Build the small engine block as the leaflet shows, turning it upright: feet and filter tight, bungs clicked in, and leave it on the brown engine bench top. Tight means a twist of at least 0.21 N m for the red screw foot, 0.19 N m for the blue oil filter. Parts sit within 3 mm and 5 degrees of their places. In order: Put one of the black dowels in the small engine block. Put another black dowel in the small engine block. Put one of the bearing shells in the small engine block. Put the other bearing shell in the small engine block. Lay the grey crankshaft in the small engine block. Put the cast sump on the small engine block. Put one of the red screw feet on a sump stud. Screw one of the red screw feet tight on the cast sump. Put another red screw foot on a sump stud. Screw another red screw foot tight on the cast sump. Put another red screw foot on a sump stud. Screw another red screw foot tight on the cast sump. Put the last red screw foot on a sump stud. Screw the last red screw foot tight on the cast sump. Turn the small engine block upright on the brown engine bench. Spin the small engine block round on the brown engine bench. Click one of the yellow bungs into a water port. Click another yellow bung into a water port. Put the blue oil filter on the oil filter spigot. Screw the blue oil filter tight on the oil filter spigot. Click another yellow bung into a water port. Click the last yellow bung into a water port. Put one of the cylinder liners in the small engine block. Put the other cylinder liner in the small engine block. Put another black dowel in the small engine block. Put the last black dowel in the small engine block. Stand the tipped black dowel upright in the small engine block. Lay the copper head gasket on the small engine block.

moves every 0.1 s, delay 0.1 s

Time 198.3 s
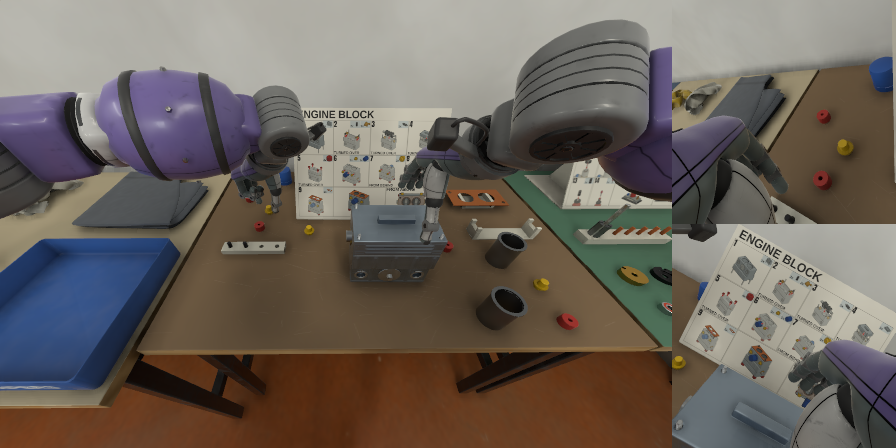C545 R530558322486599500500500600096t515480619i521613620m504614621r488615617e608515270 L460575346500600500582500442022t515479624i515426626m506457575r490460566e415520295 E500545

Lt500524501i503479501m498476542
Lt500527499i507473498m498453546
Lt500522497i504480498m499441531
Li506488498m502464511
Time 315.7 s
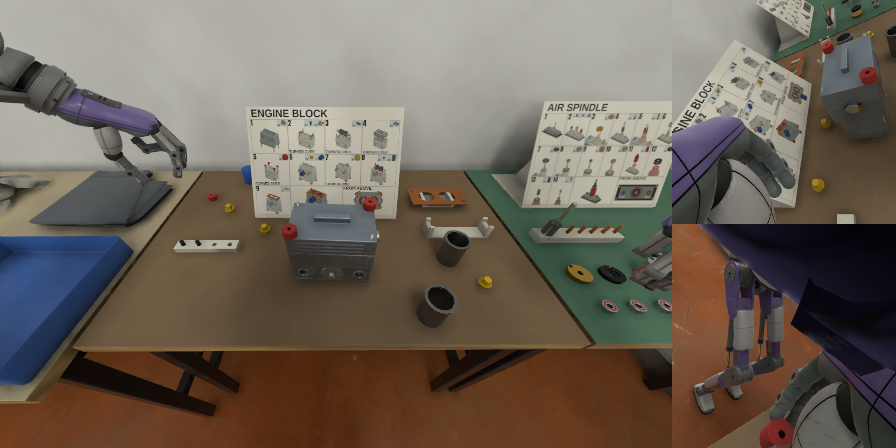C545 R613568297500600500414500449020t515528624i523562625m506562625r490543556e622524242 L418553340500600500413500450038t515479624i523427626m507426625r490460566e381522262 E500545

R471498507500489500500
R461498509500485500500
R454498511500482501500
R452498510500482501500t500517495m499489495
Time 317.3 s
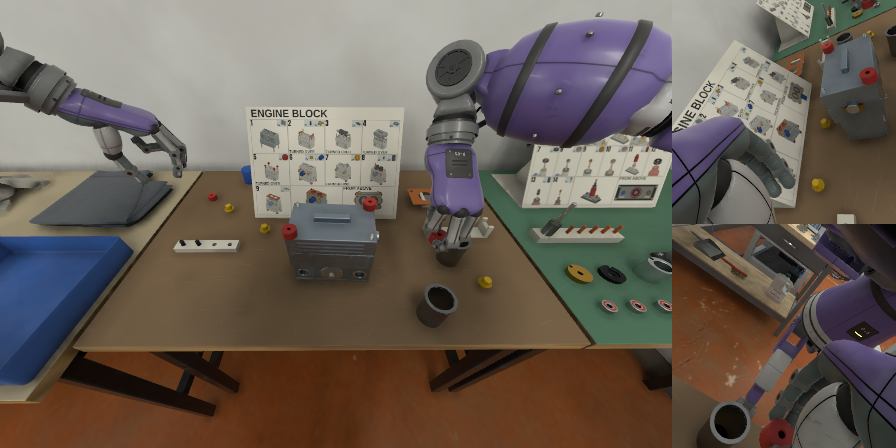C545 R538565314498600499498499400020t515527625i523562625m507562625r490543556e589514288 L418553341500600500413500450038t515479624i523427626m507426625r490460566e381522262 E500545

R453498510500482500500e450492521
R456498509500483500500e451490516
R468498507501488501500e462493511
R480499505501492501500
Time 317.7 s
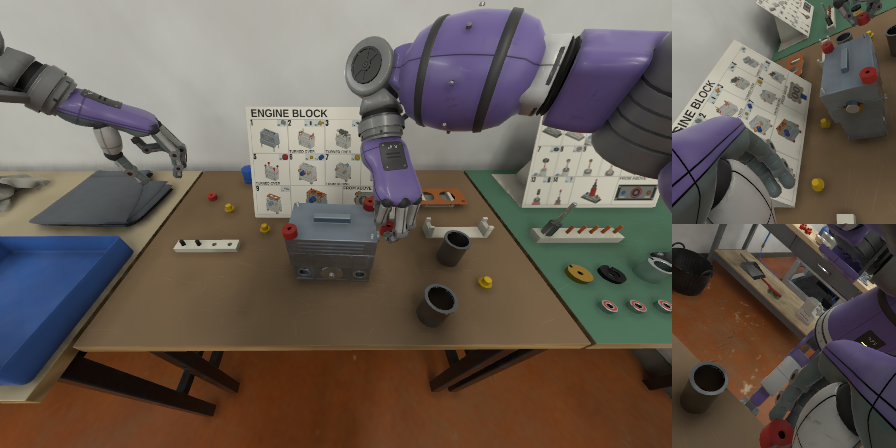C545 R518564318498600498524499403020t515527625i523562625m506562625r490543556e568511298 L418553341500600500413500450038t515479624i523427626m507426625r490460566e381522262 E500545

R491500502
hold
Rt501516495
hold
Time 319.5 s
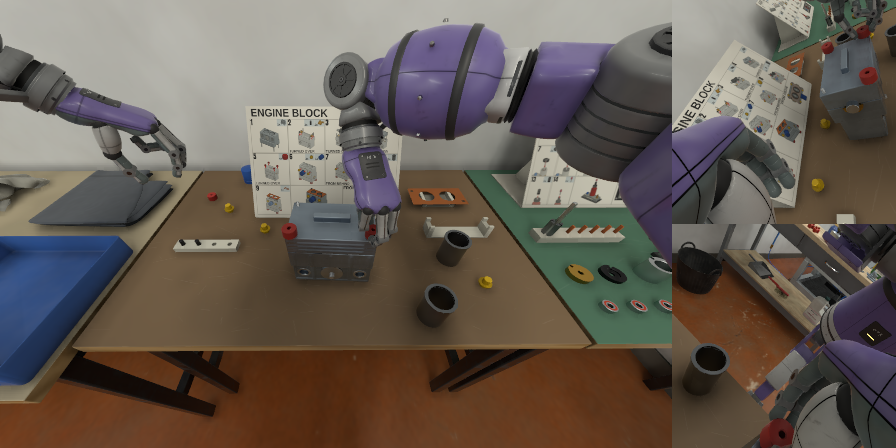C545 R515568319499600500518500402019t515528624i523561625m506562625r490543556e563512299 L418552340500600500413500450038t515479624i523427626m507426625r490460566e381522262 E500545

R500502499500544500500t500514497i500496499e529500492
R500502500500552500500t500513497i500497499m500491496
R499502500500554500500m500491497e542499483
R499502500499554501500t501512497m500492497e543496479
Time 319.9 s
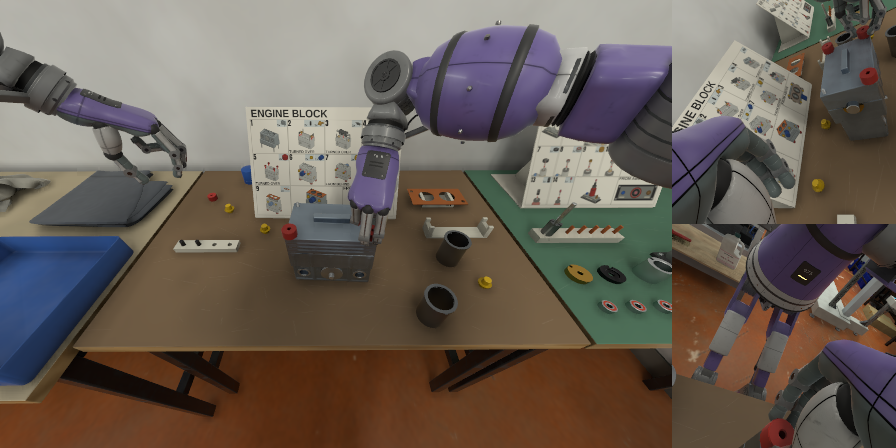C545 R514569319500600501460501408020t515527625i524561625m506562625r490543556e573513297 L418553340500600500413500450038t515479624i523427626m507426625r490460566e381522262 E500545

R500502500499554501500i499498499
R500502501500553501500i499498500e538491474
R499502501500553501500
R500502501500554501500t501514497m500491497e526478472
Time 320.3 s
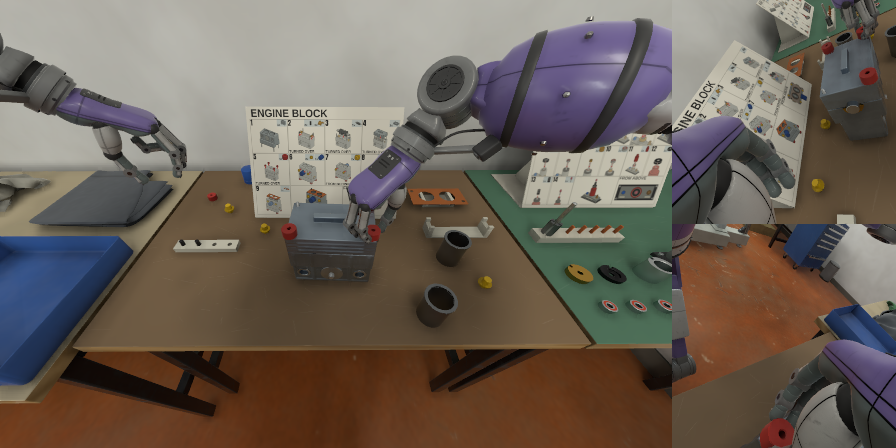C545 R514569319500600501407501463020t515527625i523562625m506562625r490543556e590510287 L418553340500600500413500450038t515479624i523427626m507426625r490460566e381522262 E500545

R500502501500553501500
R500502500500543501500t501512497m500492497e502463480
R500502500500532501500t500511497m499492497
R499502501500527500500t501510498i500498499m499493497
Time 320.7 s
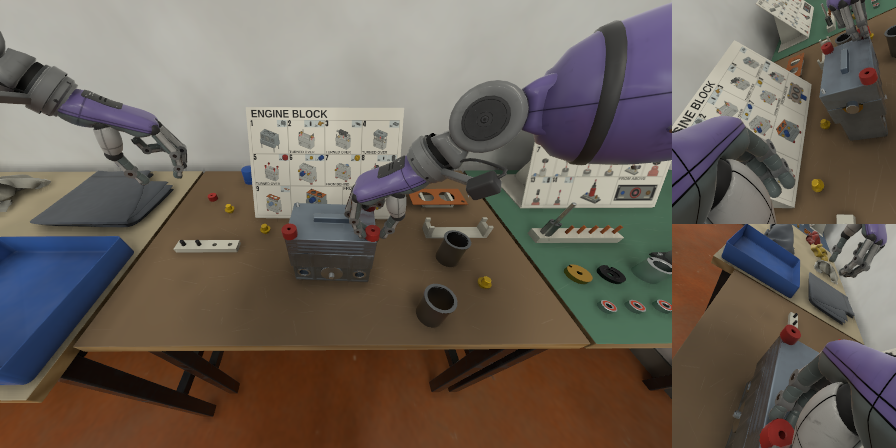C545 R514569320501600501404500530020t515527625i523562625m507562625r490543556e596498277 L418553341500600500413500450038t515479624i523427626m507426625r490460566e381522262 E500545

R500502501500526500500
R501502500500525500500e474464491
R501502500500524500500t501513497e485482495
R500502500500523500500t501514496i499497499m500492497e499500501
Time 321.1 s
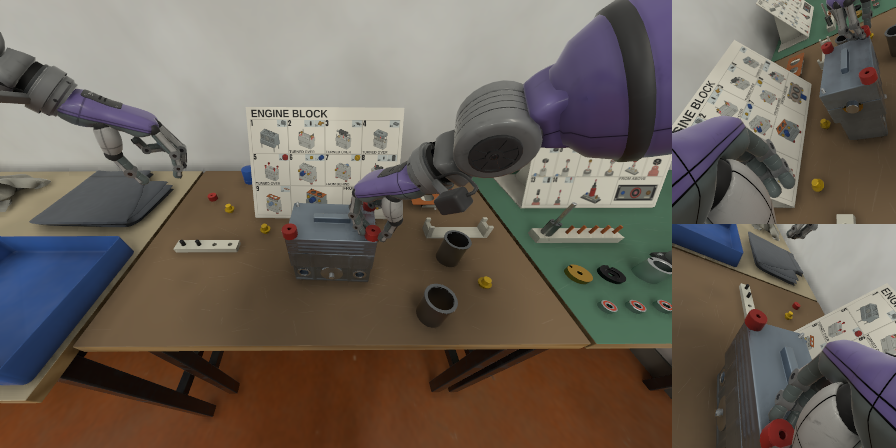C545 R514569320501600501424500565020t514527625i524561625m506562625r490543556e587480272 L418553340500600500413500450038t515479624i523427626m507426625r490460566e381522262 E500545

R500502500500522500500e506511506
R500502501500523500500t502514497m500491497e508517509
R500502501500532500500t503515496i499496499e507523515
R500502501500544500500t503516496m499490496e497530525
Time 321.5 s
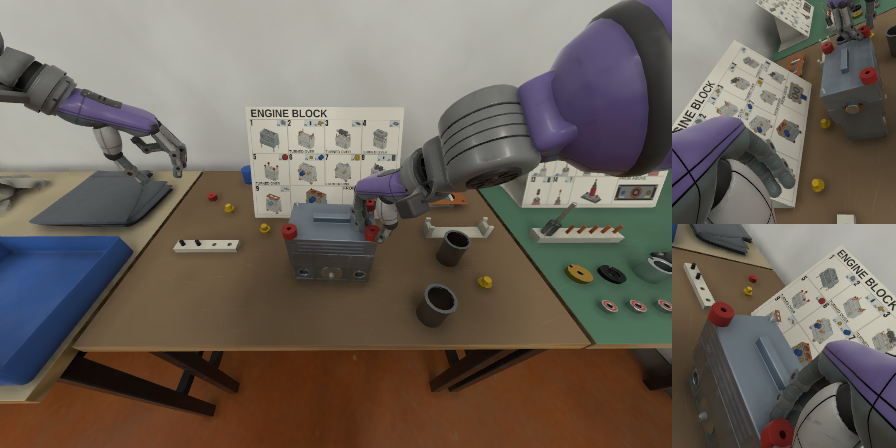C545 R514569320501600500447500585020t514527624i523561625m507562625r490543556e588484274 L418553340500600500413500450038t515479624i523427626m507426625r490460566e381522262 E500545

R501502501500551500500e484528531
R501501501500554500500t502515496
R501502501501554500500
R500502501501554499500m500491497
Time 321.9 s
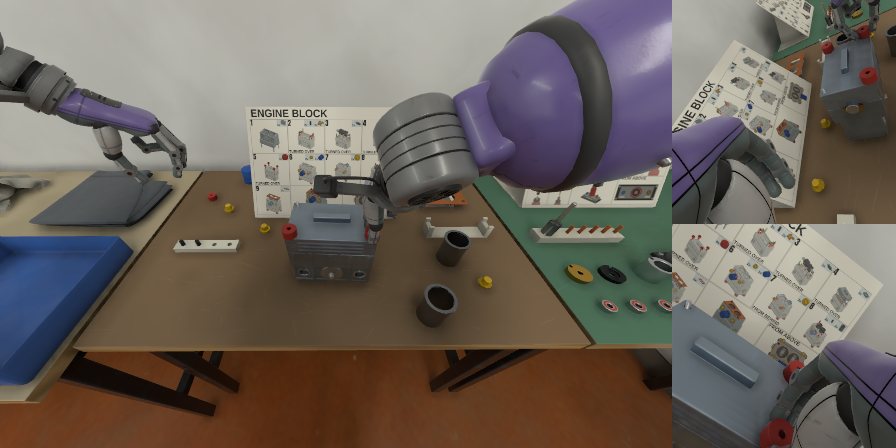C545 R514569320500600499518501598020t516527624i523562625m506562625r490543556e582493285 L418553340500600500413500450038t515479624i523427626m507426625r490460566e381522262 E500545

R501501501500554499500e453500518
R501501500500553499500e457499513
R501501500500553499500e461501510
R501502500500555499500t501514497i500497499
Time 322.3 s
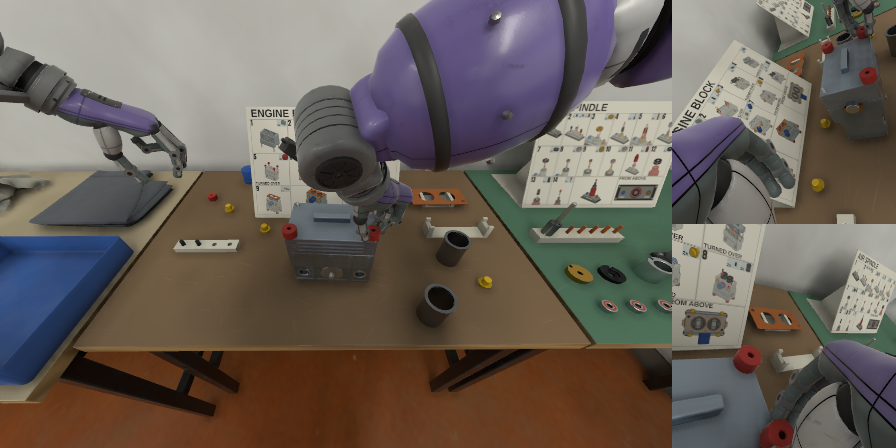C545 R515569320500600499581500558020t515527624i523561625m507562625r490543556e564492292 L418553340500600500413500450038t515479624i523427626m507426625r490460566e381522262 E500545

R501501500500552499500e475509508
R501502500500546500500m499492497e480503504
R501502499500538500500t502513497e474484494
R500501500500522500500i500498500
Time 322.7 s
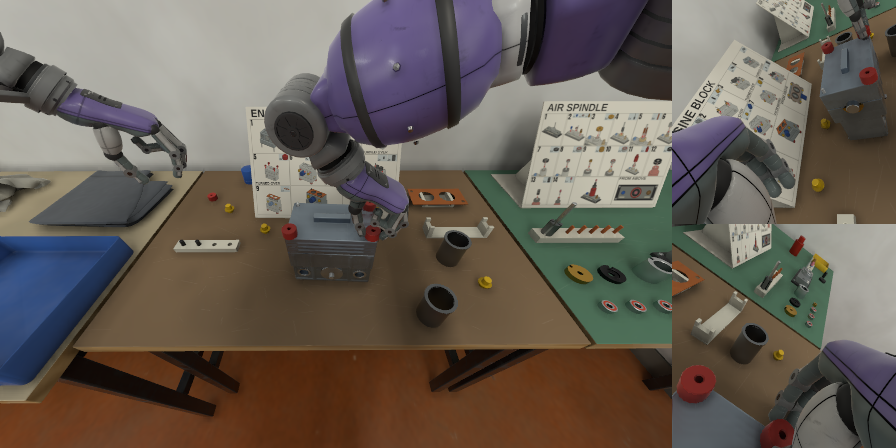C545 R515569320499600499600501490020t515527625i523561625m506562625r490543556e553494295 L418553341500600500413500450038t515479624i523427626m507426625r490460566e381522262 E500545

R500501500500508499500
hold
Rt501511498i499498499
Rt501510498m500493497
Rt501508499m500494498
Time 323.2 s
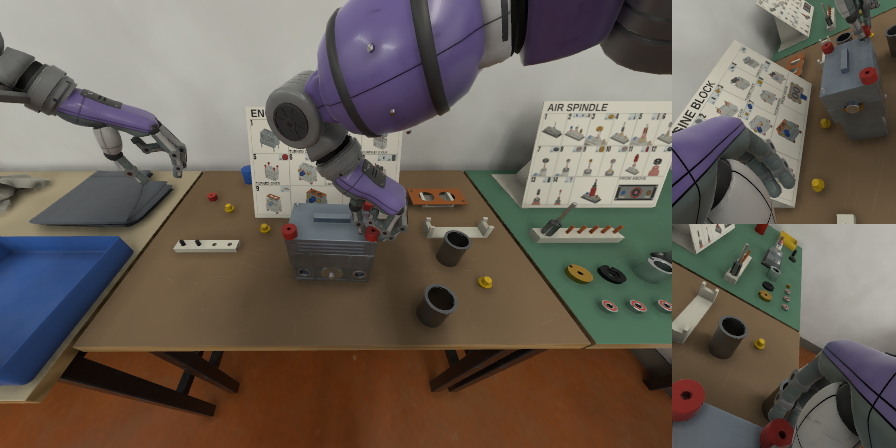C545 R515569320500600499597500478020t515527625i523562625m506562625r490543556e548490294 L418553340500600500413500450038t515479624i523427626m507426625r490460566e381522262 E500545

R500502501500497500500t500503499i500499500m500498499e499497498
R500501501500493500500t500500499i501500500m500501500
R500501501500485500500t500499500i501501500
R500501501500474500500t500498500i500502500m500502500e510498499
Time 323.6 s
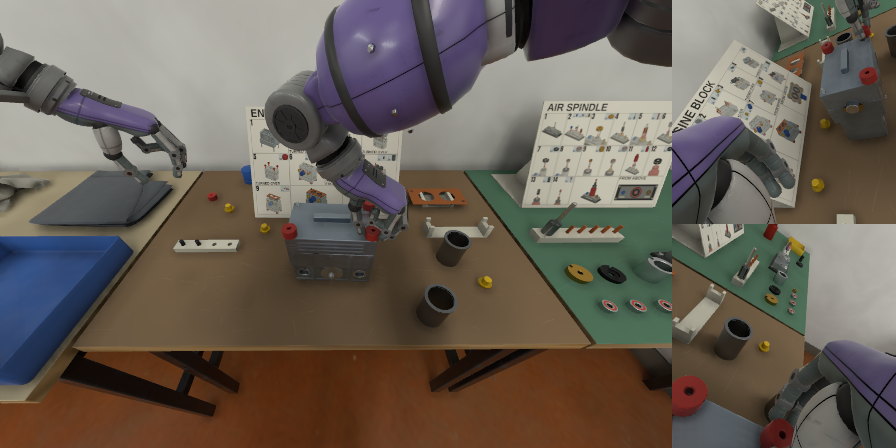C545 R515569320500600499599500485022t516526624i524562625m506563625r490543556e547489293 L418552340500600500413500450038t515479624i523427626m507426625r490460566e381522262 E500545

R500501501500461500500t500498500i500503500m500503500e520501500
R500501500500452500500t500496500i500505500m500505500e530507501
R499500500500447500500
R499500500500445501500t500499500i500504500m500503500r500499502
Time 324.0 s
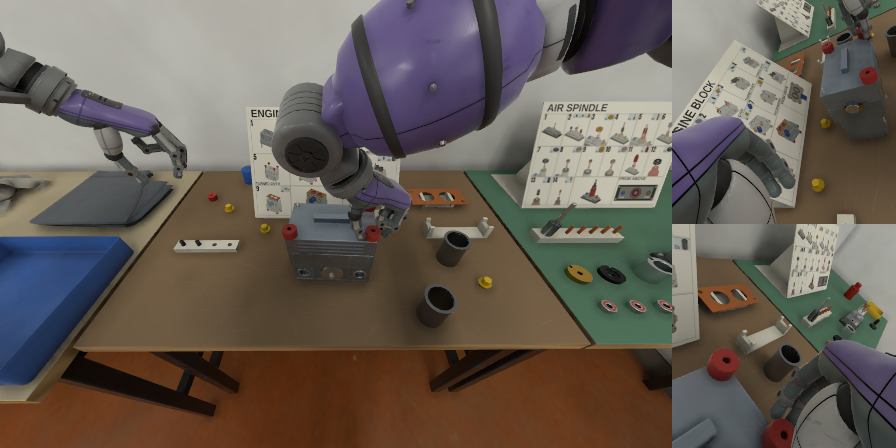C545 R515570320501600499585500553031t516522625i524567625m506568625r490543556e559491292 L418553340500600500413500450038t515479624i523427626m507426625r490460566e381522262 E500545

R499499500500447501500t499502500r500499505e545506491
R499500500500446500500r500499505
R499500500500445500500r500499505
R500500500500446500500t500501500r500499505
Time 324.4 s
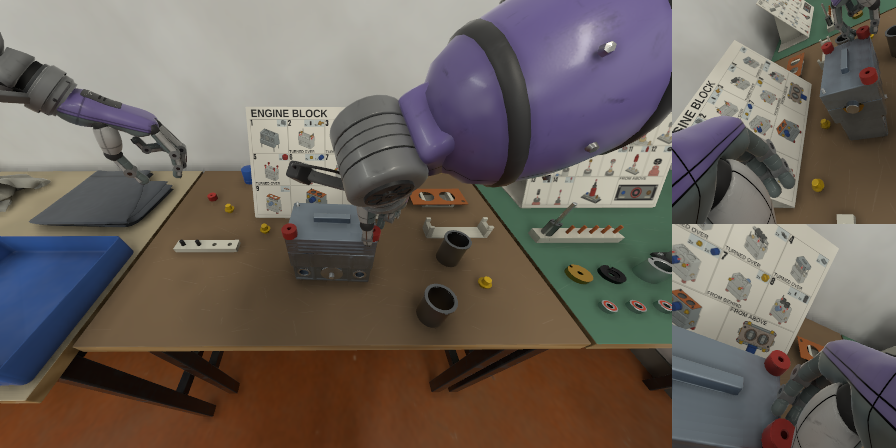C545 R514569320502600499520500598031t515523625i524569625m506569625r490542561e578494287 L418553340500600500413500450038t515479624i523427626m507426625r490460566e381522262 E500545

R500501499500447501500t500501500r500498504e549514476
R500501499500446501500r500499503
R500500500500451501500
R500500500499457501500
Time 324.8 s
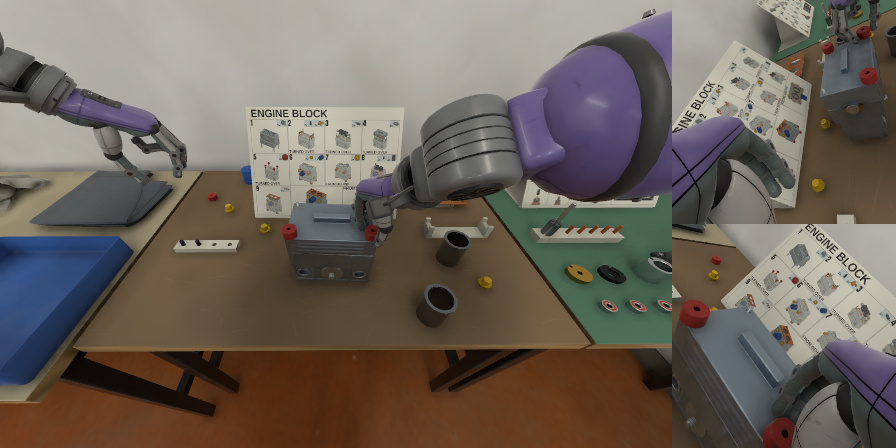C545 R514570320502600501453500589030t515524625i524569625m506569625r490540565e593498280 L418553340500600500413500450038t515479624i523427626m507426625r490460566e381522262 E500545

R500500500499462501500
R500500501499463501500e511519498
R500500501499463501500e510534504
R501500501500462501500
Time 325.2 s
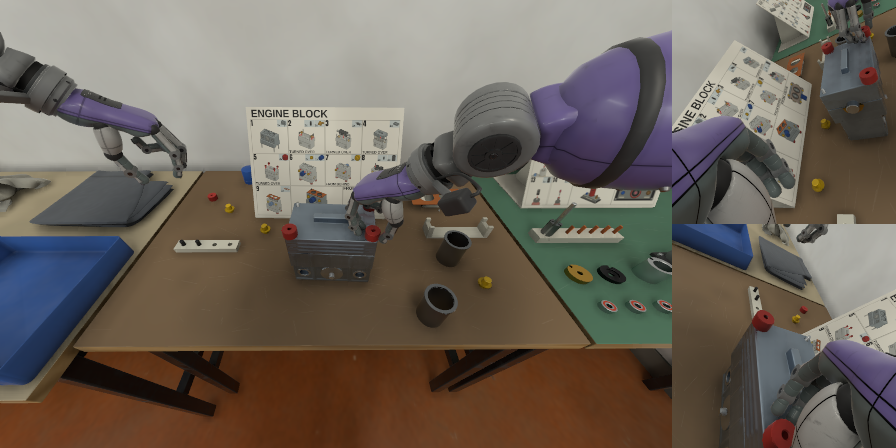C545 R514569319501600501413500549030t515524625i524569625m506569625r490540566e600504276 L418553341500600500413500450038t515479624i523427626m507426625r490460566e381522262 E500545

R501501500500459500500
R500500500500456500500
R500500499499451500500
R500500500499447500500e471514526
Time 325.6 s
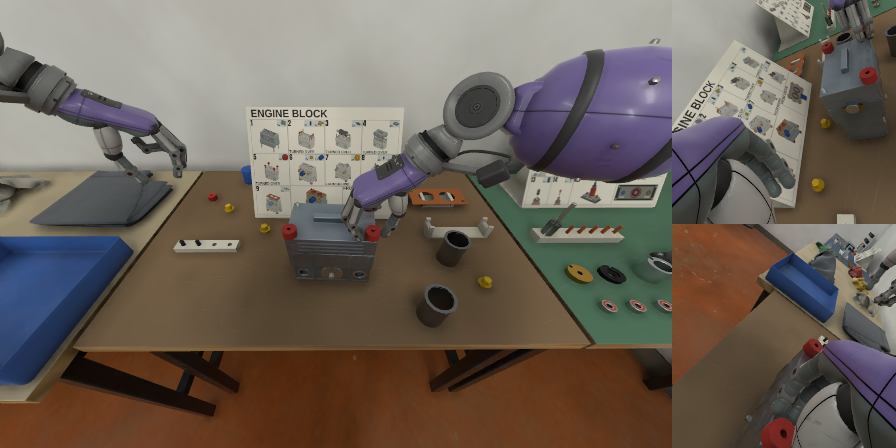C545 R514569319500600501402500479030t515524625i524569625m506569625r490540566e596518284 L418553340500600500413500450038t515479624i523427626m507426625r490460566e381522262 E500545

R500501500500446500500
R500500500500444500500e458504527
R501500500500446499500
R501501500500445499500
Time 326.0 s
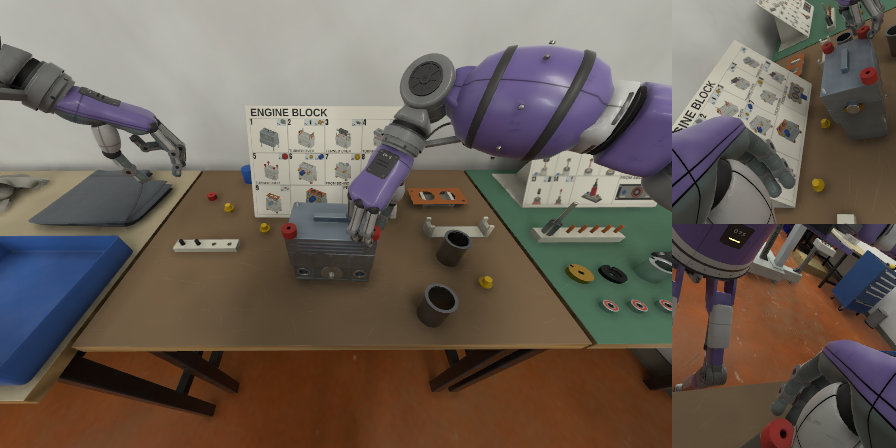C545 R514569319498600501446499416030t515524625i524569625m506569625r490540566e580521295 L418552341500600500413500450038t515479624i523427626m507426625r490460566e381522262 E500545

R501502500501445498500e455498518
R500500501501446498500e458483512
R501499501500463498500e473481505
hold
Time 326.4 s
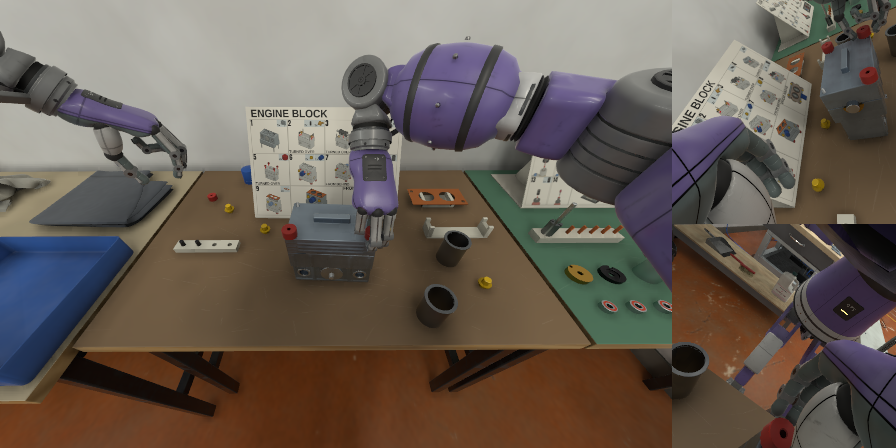C545 R514569319498600499511499401030t515524625i524569625m506569625r490540566e567519299 L418553340500600500413500450038t515479624i523427626m507426625r490460566e381522262 E500545

R501500500501497499500
hold
Rt500501499i500499500m500498500
R500498501500503499500t500501500i500496500m500495500
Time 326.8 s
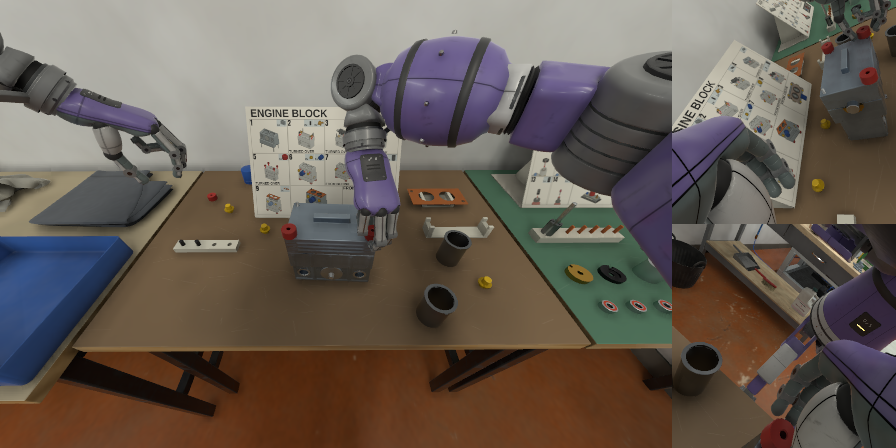C545 R514569319498600500517500402030t515524625i524569625m506569625r490540566e564517300 L418553340500600500413500450038t515479624i523427626m507426625r490460566e381522262 E500545

R501497502500506499500
R501497501500515500500i500496500m500495500
R500499500500525500500t500503500i500499500m500499500e518498494
R500500500501537500500t501513497i499495499m500494498r500500499
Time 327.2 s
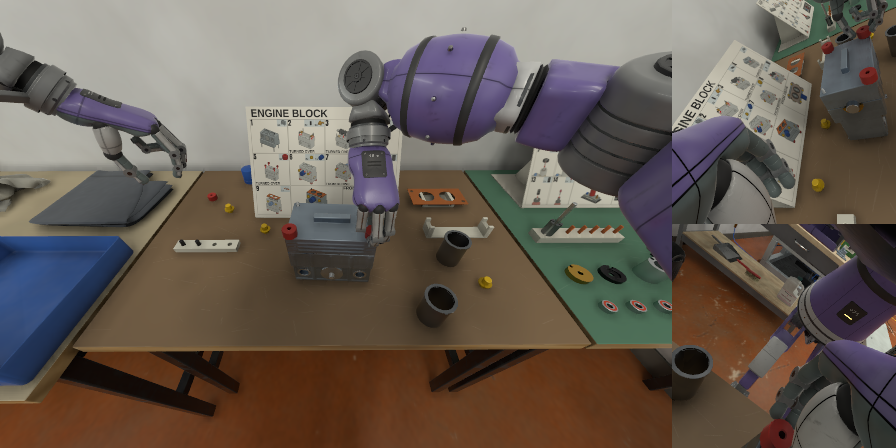C545 R515568319499600500502500400025t515525625i524565625m506564626r490540566e566517300 L418553340500600500413500450038t515479624i523427626m507426625r490460566e381522262 E500545

R500500500501548500500t502524492i498490497m499490495r500500497e537499487
R499501500500554501500t503530489i498487496m499485493
R499500500500555501500t503526490i498489496m499486493r500500497e544496478
R499500500500555501500t502524491m500486494r500500497
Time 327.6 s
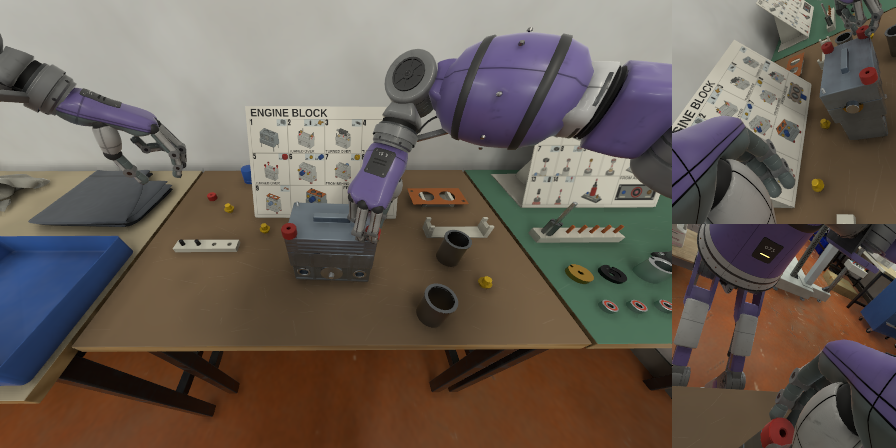C545 R514569319500600501429501430018t515530624i523562625m506564625r490541563e584516292 L418553341500600500413500450038t515479624i523427626m507426625r490460566e381522262 E500545

R498500501500554501500t502522493i499490497m500487495e538489472
R499500501500554501500t501521493i499491497r500500497
R499500502500553501500t501519494i499492498m499489496r500501497e524477473
R499500502500547501500t500517495i498493498
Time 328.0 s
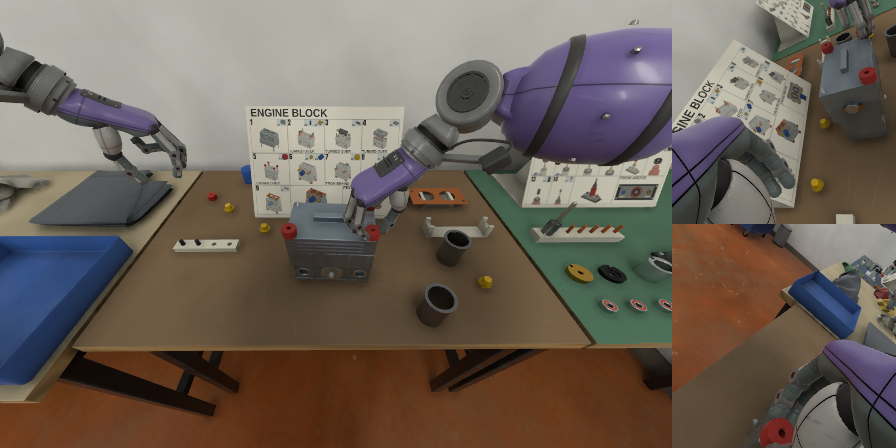C545 R514568319501600501400501491019t516529624i524562625m507563625r490541560e595512283 L418552340500600500413500450038t515479624i523427626m507426625r490460566e381522262 E500545

R499500502500540501500t500516495i499494498m499490496r500501498
R499500502500536501500t500515495m500491496r500501498
R499500502500534500500t500515496i499495499m500492497e497479493
R500500502500533499500t499515496r500501499e497495500
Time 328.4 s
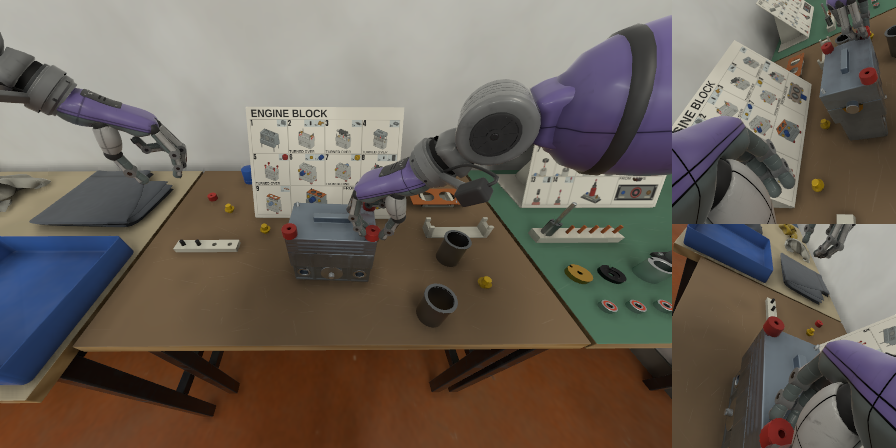C545 R514569320500600501412500548019t516528624i524562625m507563625r490542557e599500276 L418553340500600500413500450038t515479624i523427626m507426625r490460566e381522262 E500545

R500500502500534500500t500517496e499509505
R500500503501538500500i499495498e497515511
R501500503501546500500
R501500503501552500500t500514496i499496499
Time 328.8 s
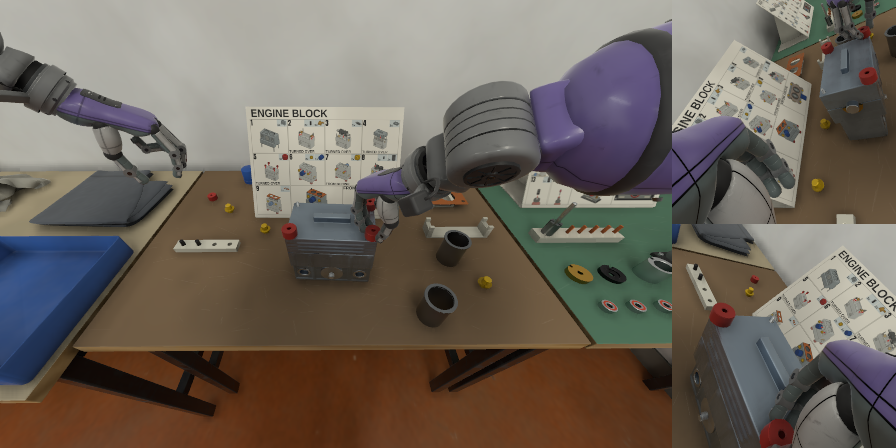C545 R514569320501600500456501590019t515528624i523562625m507563625r490543556e596502279 L418552340500600500413500450038t515479624i523427626m507426625r490460566e381522262 E500545

R501500504501556500500m499493497
R501500503500555499500t500513496e451486526
R502500503500556499500i500497499
R502500502500555499500i500498499m500495498e449489518
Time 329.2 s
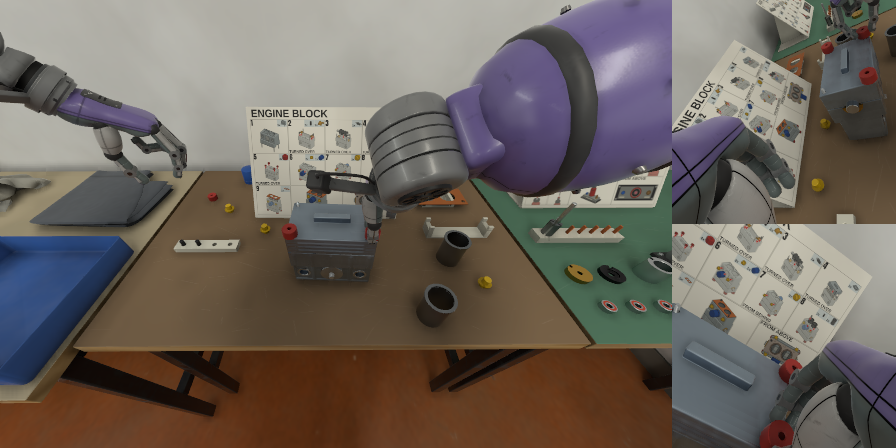C545 R514569320500600499524501597020t514527624i523561625m506562625r490543556e582498288 L418553340500600500413500450038t515479624i523427626m507426625r490460566e381522262 E500545

R502500501500556499500e450492515
R502500501500555498500t501516496m500495498
R502500501499556498500t502517495i500498499m500494497e460496508
R502500500499554499500m500493497e467496504
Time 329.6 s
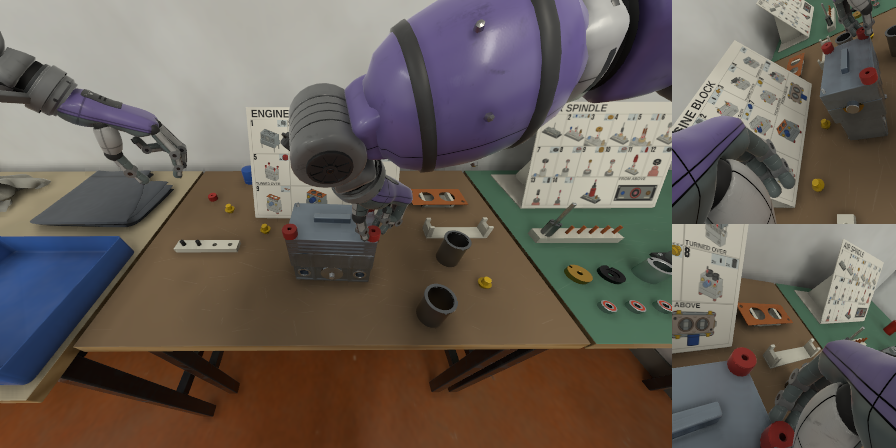C545 R515569320500600499591501541020t513527624i523561624m506563625r490543556e559496295 L418553341500600500413500450038t515479624i523427626m507426625r490460566e381522262 E500545

R502500500500548499500t503517495
R502500499499542499500t504518495i499497499m499492497e479494499
R502500500499531500500m499491497e476480492
R501499500500516500500t504519495
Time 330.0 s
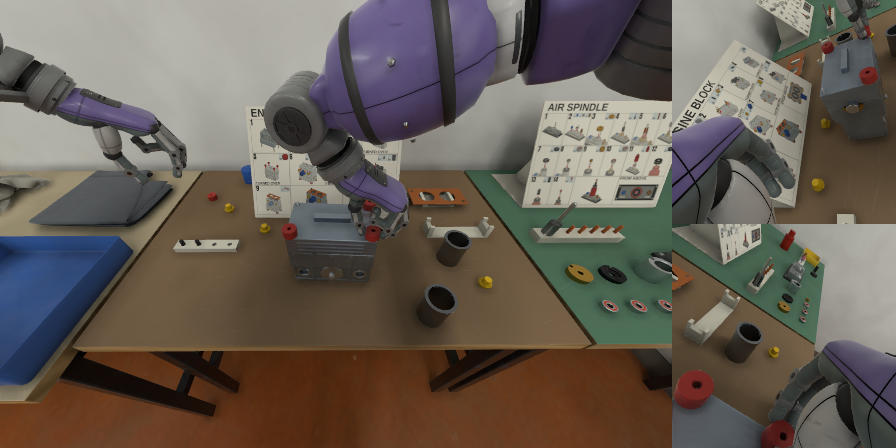C545 R515569320500600499599500485019t513527624i523561624m506563625r490543556e552494295 L418552340500600500413500450038t515479624i523427626m507426625r490460566e381522261 E500545

Ri499496499
Rm500491496
hold
R501500500499499500500t502509498i500498499m500496498
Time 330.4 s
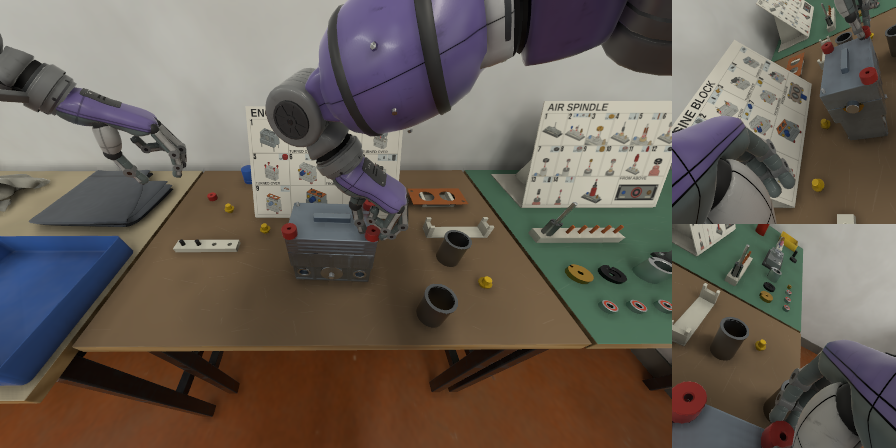C545 R515568320500600500598500478019t514528624i523561624m506563625r490543556e548491294 L418552340500600500413500450038t515479624i523427626m507426625r490460566e381522262 E500545

R501500500499496500500t500501500i501500500m499500500
R501500501499488500500t500499500i500501500m500501500
R501500501499478500500t500499500i500502500m500502500e503492496
R500500500499467500500t500499499i500503500m500503500e513496497
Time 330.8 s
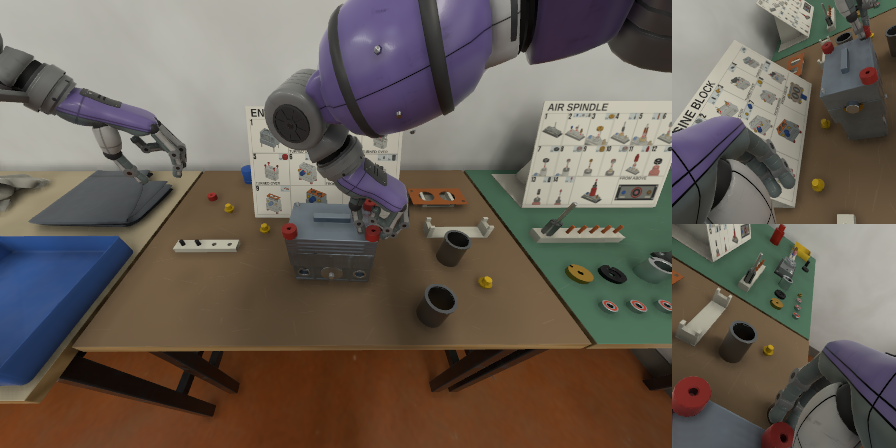C545 R515569320500600499600500495023t514525625i523562624m506564625r490543556e549489293 L418553340500600500413500450038t515479624i523427626m507426625r490460566e381522262 E500545

R500500500499455500500t500499499i500504500m500503500e525504500
R499501500500448501500t499499499m500503500e534508500
R499500500500445501500t498499500
R499500499500446500500
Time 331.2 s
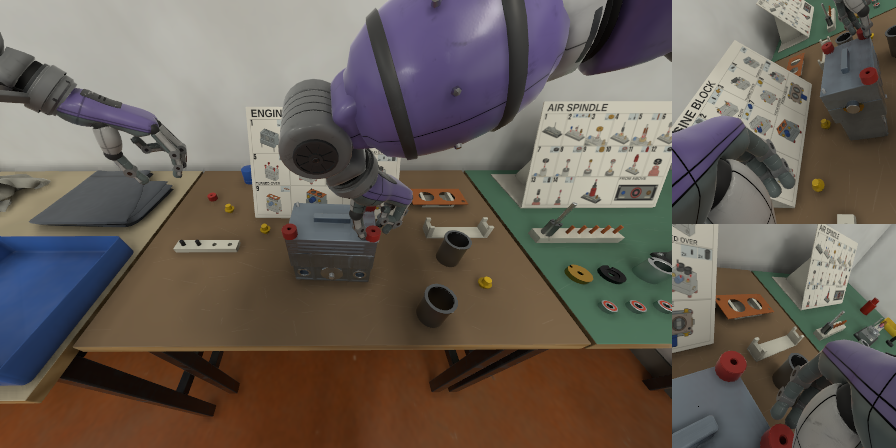C545 R515569321500600499584500554029t514523624i523565624m506567625r490543556e558491293 L418553341500600500413500450038t515479624i523427626m507426625r490460566e381522262 E500545

R498500499500446500500e546507489
R499500499499446500500t499501500
R500501499499446500500t501502500i500501500m500502500r500499503
R500500499500446501500t501502500i500502501r500499505
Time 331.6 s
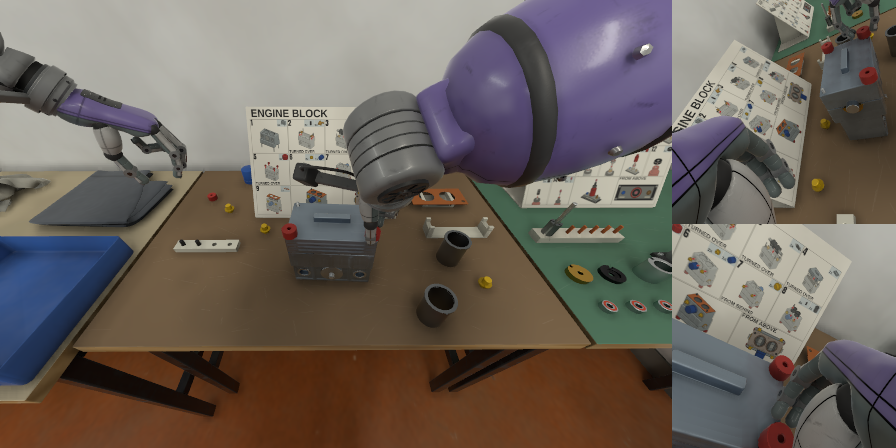C545 R514568321502600499521500598030t513522624i523566624m506568625r490543556e576493288 L418553340500600500413500450038t515479624i523427626m507426625r490460566e381522262 E500545

R499500499500446501500t501502500r500499505
R500500499500448501500t501502500r500499504e537515477
R500501499500453501500i500501500r500499503
R500500500500458501500r500499503
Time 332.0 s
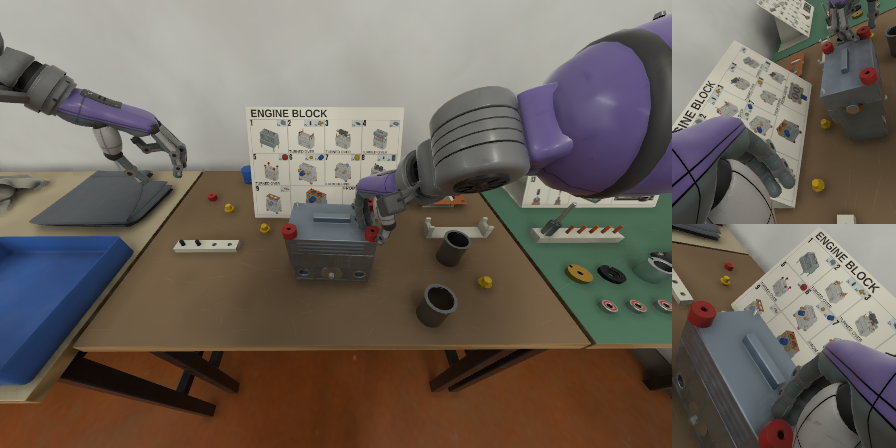C545 R514569320502600501448500585030t514524624i523568625m506569625r490541562e595500279 L418553340500600500413500450038t515479624i523427626m507426625r490460566e381522262 E500545

R500500500499461501500
R499500501499461501500e509522501
R500500501500460501500r500500501e505532507
R501500500500459501500
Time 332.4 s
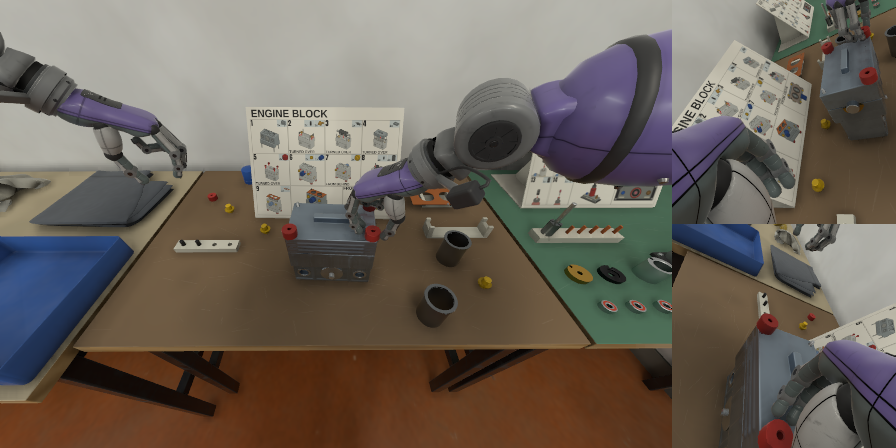C545 R514569320501600501406501535030t515524624i523568625m506570625r490540565e601510277 L418553340500600500413500450038t515479624i523427626m507426625r490460566e381522262 E500545

R501500499500457500500r500500501
R500500499500453500500i500501500
R500500500499449500500r500500501e472513526
R500500500499446500500
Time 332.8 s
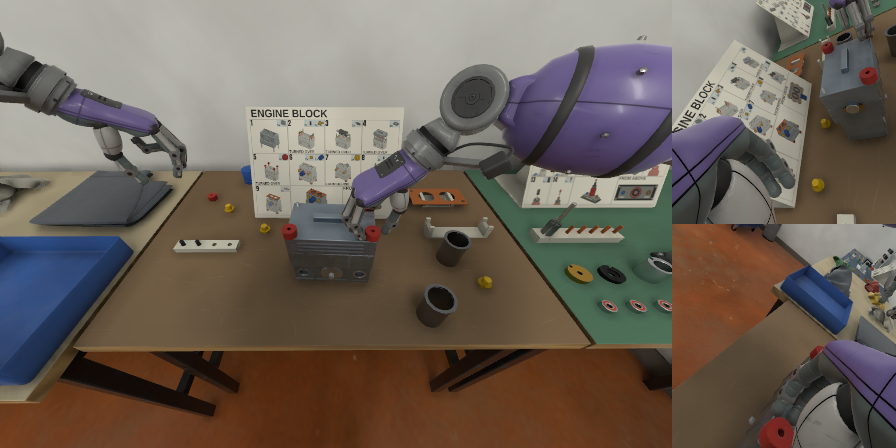C545 R514569319500600501402500478030t515524624i523569625m506570625r490540565e597517283 L418553340500600500413500450038t515479624i523427626m507426625r490460566e381522262 E500545

R500501500500445500500
R500502500500447500500e458505525
R501500500500445499500
R501499500501446499500e457497518
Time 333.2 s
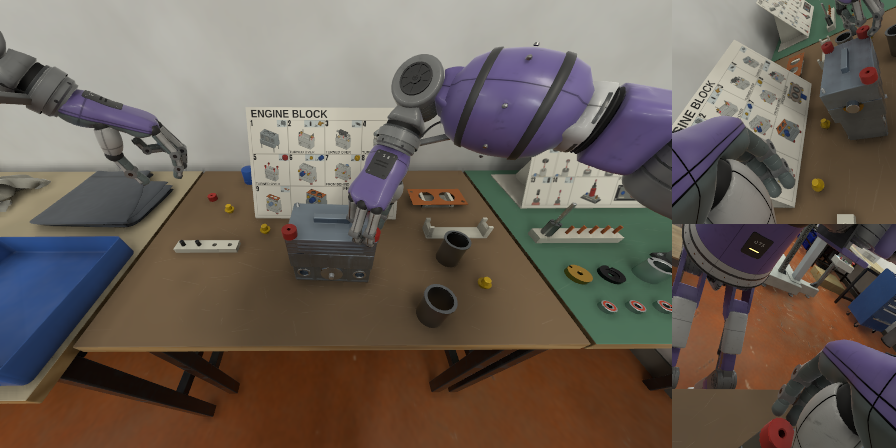C545 R514569319498600500448499415030t515524624i523569625m506570625r490540566e582521294 L418553340500600500413500450038t515479624i523427626m507426625r490460566e381522262 E500545

R501500501501446499500e458490514
R501500501501460498500e469486508
R500500501501480498500
hold
